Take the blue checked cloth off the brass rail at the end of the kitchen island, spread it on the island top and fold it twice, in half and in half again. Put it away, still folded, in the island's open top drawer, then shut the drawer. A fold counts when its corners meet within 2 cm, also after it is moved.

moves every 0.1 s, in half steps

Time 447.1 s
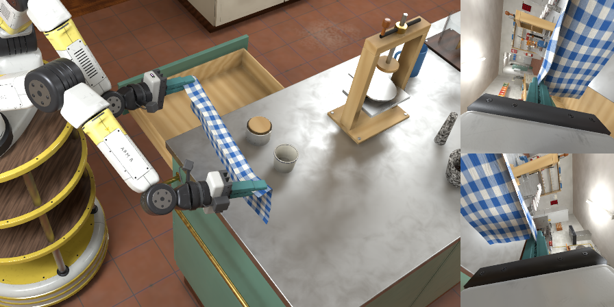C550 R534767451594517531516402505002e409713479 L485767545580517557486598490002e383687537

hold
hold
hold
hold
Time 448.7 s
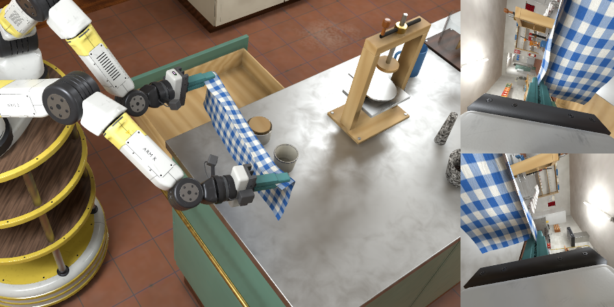C550 R552769461594513532512401504002e416725481 L503770555580513558490599493002e393693537

R593514556503502490500 L590514555504500492500
R569528543 L568526541504502494500
R539542526501500496500 L539542524
R504554505499500498500 L504554505
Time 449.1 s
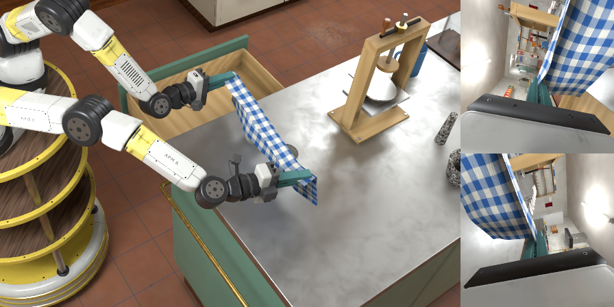C550 R566777468594510532509400503002e423745482 L516777562581509558492600495002e404702535

R475562490499500503500 L477564489496500501500
R451568475498500507500 L451570477494500506500
R435572468497500510500 L436574470493500509500
R433568467495502510500 L435570466493500509500
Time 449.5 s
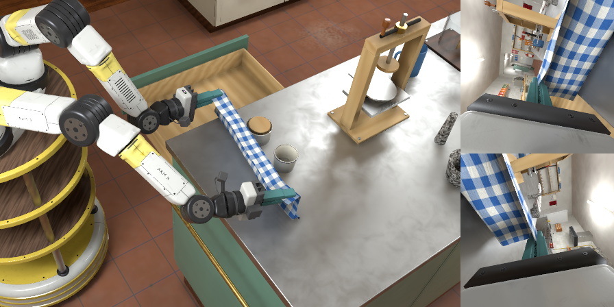C550 R555793462594515531514401504002e422743480 L505793556581515557488599491002e404708530

R438562469497502510500 L437564467495498508500
R440558471496502508500 L438558469496498506500
R440556469498502505500e497500492 L440554469498500505500
R440554469498504505500 L440556471498500505500
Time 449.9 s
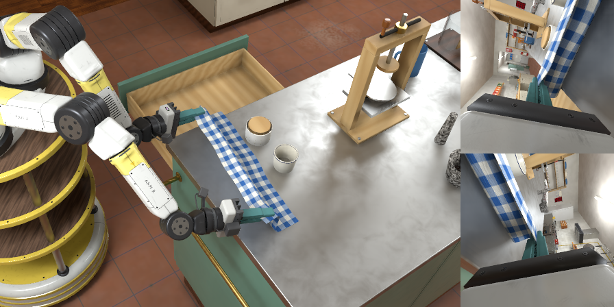C550 R542806455594520528519402506002e421739478 L492806549580520557483598488002e402712524

R442554470498504505500 L440554471497500503500
R442552470499504504500 L441554472497500503500
R445550471499504504500 L444550474
R456540478 L454542478499498503500
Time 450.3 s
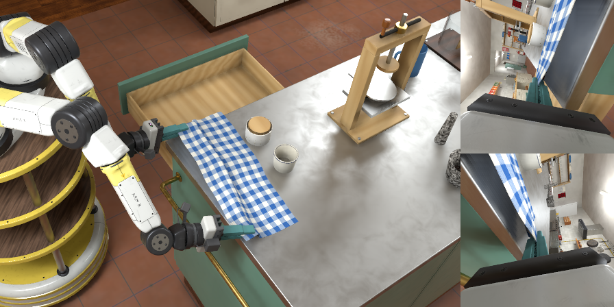C550 R530817449594523525522403505002e419739475 L480818542579523556481597487002e399718517

R469528484499502503500 L467530484499500503500
R483514493 L483514493499500503500
L494504500
R499498503498500501500
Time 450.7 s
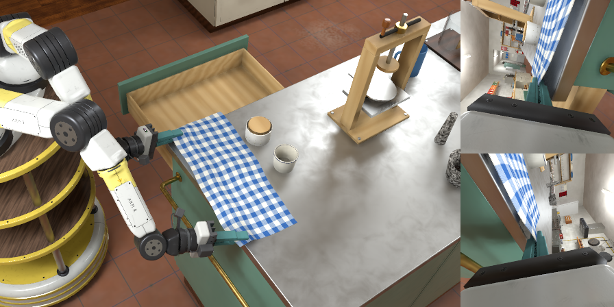C550 R527820447594524524523403506002e419740473 L477821541579524557480597486002e398721514

L499498503
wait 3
R499496503500500500514 L499498503500500500514
hold
R497498503
hold
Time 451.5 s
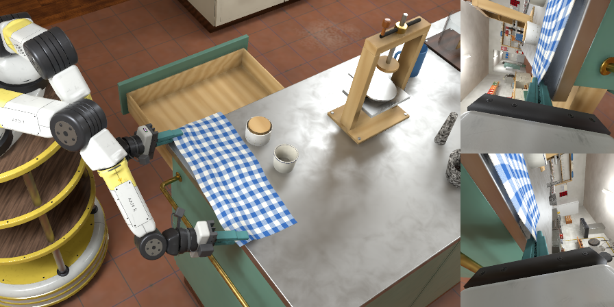C550 R527820447594524524524403506012e419740473 L477820541579524557480597486008e398720514

hold
hold
hold
R505498492 L492500513
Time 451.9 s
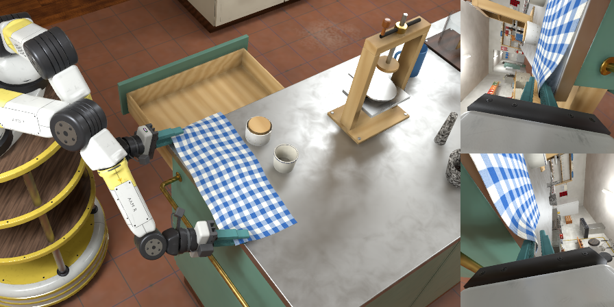C550 R528820447594524524523403506016e419740473 L476820541579524557480597486016e398720514

R514498474 L482500532
R518498462 L476498545
R519496459500500500539 L473498548498500501539
R505504466500492500500 L469504532498504501500
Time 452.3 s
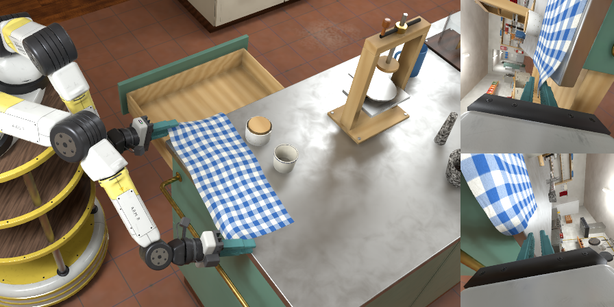C550 R532820439594524525524403506016e419746469 L471821550579525556480597486016e398718516

R481514477499482498500 L464514507499512498500
R460520489499474498500 L461522480499518498500
R448522498500470500500 L462522467500520500500
R446518503500468500500 L464520466500518500500
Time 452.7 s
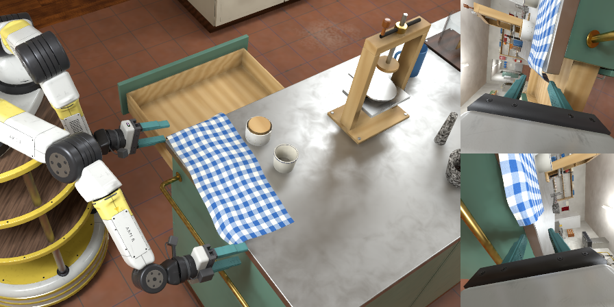C550 R523825436587524543522403511055e416756461 L464825545586524545479597489055e394721511

R450516503500470500500 L468516469500518500500
R465508502500480500500 L477510478500512500500
R482502502
hold
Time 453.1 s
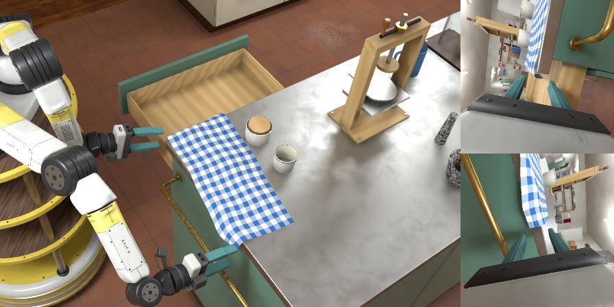C550 R517827436581524553520403513055e413762456 L460827541589524539478597490055e390724508

L499498504500500500500
hold
hold
hold
